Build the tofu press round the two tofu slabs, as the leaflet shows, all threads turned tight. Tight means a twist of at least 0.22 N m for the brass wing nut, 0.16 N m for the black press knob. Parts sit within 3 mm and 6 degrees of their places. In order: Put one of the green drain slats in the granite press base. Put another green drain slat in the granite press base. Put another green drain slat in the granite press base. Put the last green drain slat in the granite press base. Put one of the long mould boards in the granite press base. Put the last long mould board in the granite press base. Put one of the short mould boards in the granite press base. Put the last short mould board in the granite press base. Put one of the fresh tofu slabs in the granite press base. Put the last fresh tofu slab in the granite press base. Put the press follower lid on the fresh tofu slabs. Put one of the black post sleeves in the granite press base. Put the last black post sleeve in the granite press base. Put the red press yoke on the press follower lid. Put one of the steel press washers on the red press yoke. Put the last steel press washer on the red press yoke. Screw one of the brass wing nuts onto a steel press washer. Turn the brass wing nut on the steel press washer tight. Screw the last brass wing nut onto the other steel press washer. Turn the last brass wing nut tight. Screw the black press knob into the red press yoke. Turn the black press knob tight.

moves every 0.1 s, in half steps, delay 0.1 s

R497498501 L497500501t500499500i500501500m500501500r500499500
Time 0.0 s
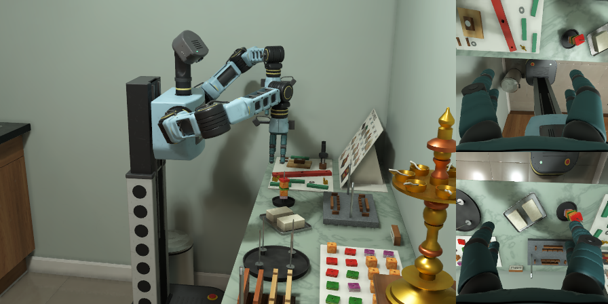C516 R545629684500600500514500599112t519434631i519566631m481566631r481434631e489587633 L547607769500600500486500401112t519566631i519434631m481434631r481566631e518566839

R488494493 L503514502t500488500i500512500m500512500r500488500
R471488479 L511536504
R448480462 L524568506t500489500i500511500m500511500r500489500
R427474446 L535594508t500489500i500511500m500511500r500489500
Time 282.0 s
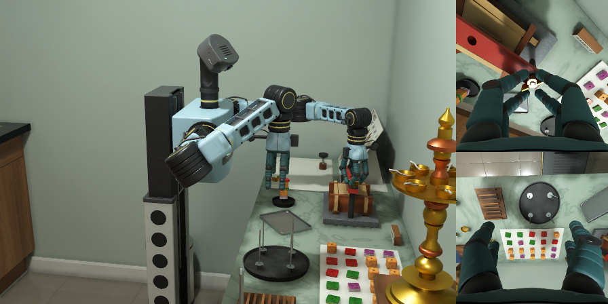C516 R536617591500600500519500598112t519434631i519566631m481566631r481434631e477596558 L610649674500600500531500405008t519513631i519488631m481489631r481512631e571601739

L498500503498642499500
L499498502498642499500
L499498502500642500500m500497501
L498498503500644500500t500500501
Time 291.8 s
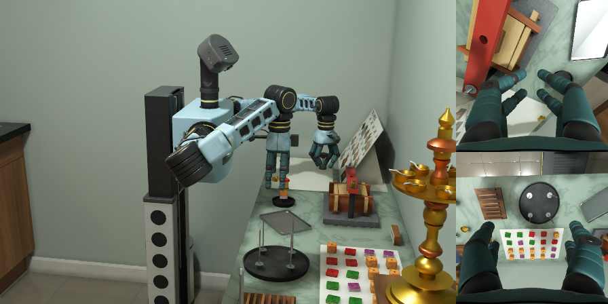C516 R536617592500600500519500598112t519434631i519566631m481566631r481434631e477596558 L590646712500600500407500462016t519516631i519484631m481484631r481516631e558602781

L438534614502412501500
L439534613502412501500
L439536613502412501500
L441538614501412503500
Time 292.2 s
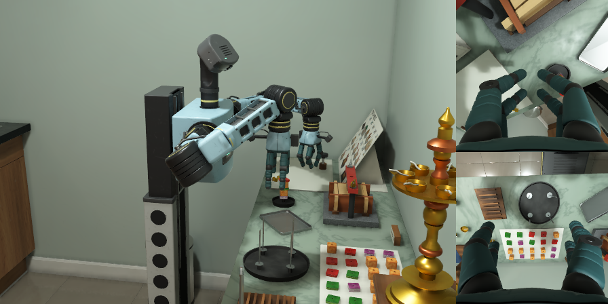C516 R536617592500600500519500598112t519434631i519566631m481566631r481434631e477596558 L580652731501600500438500421016t519516631i519484631m481484631r481516631e542605798

L441542614501412503500
L438544614501412503500
L439546613502414501500e362492533
L439546613502414501500e360494520
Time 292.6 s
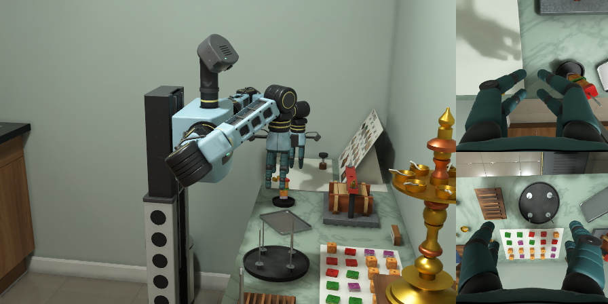C516 R536617592500600500519500598112t519434631i519566631m481566631r481434631e477596558 L570659751500600499486499401016t519516631i519484631m481484631r481516631e519605809

L441546609502414501500
L442544607502416501500
L449540595502426501500
L457532577502440501500
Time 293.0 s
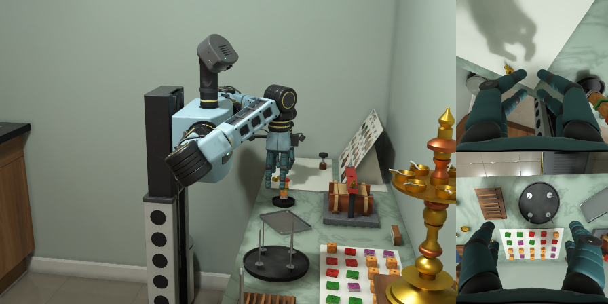C516 R536617592500600500519500598112t519434631i519566631m481566631r481434631e477596558 L560667770500600499537499407016t519516631i519484631m481484631r481516631e495603810

L472520551503460499500
L485510526
hold
hold
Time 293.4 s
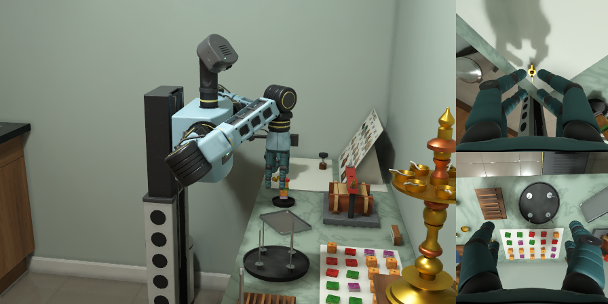C516 R536617592500600500519500598112t519434631i519566631m481566631r481434631e477596558 L554672780500600500561500421016t519516631i519484631m481484631r481516631e485601808

L500498500500500500500
hold
hold
L497500501
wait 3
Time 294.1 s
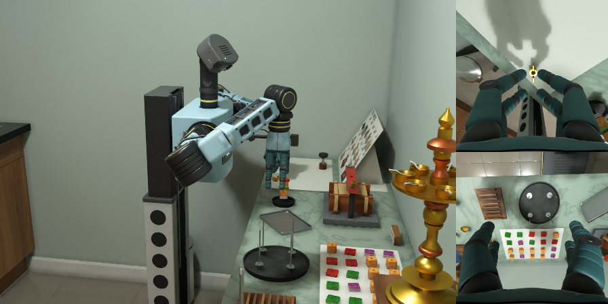C516 R536617592500600500519500598112t519434631i519566631m481566631r481434631e477596558 L554672780500600500562500421016t519516631i519484631m481484631r481516631e484601808

hold
hold
L499500497
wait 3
L499498497500498500500
L501498494500496500500
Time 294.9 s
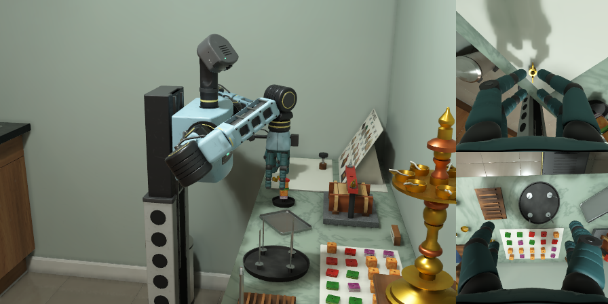C516 R536617592500600500519500598112t519434631i519566631m481566631r481434631e477596558 L554672780500600500562500421016t519516631i519484631m481484631r481516631e485601808

hold
hold
hold
hold
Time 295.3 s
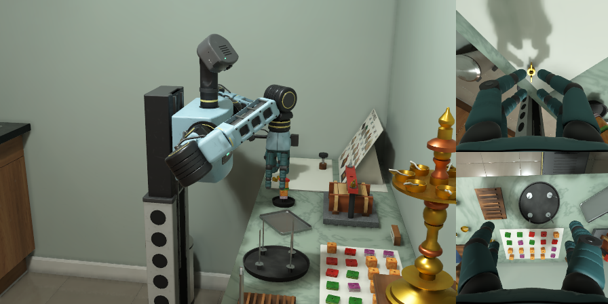C516 R536617592500600500519500598112t519434631i519566631m481566631r481434631e477596558 L554672779500600500563500422016t519516631i519484631m481484631r481516631e485601809

hold
hold
hold
L498500503500502500500
L499500506
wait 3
